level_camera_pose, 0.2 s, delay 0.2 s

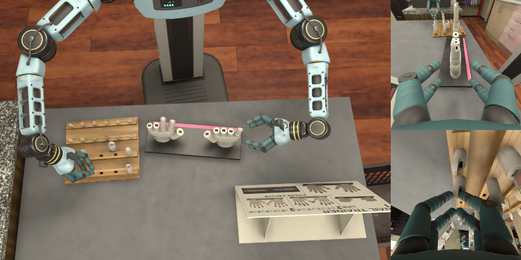R -363 1361 377, 50 86 -11, -2 13 99, 8, tips 19 -12 131, 19 12 132, -19 7 131, -19 -7 131. L 182 1332 495, -91 41 8, 8 0 100, 54, tips 19 35 131, 19 -35 131, -19 -35 131, -19 35 131. Base. Camera 1445, 0 93 36, 100 0 0
R409840344550586489498513599008t500500500i500500500m500500500r500500500 L545833374409541508508500600054t500500500i500500500m500500500r500500500 B500500500

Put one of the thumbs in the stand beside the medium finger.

R409837344550586489498513599000t500531482i500457467m500462468r500538468
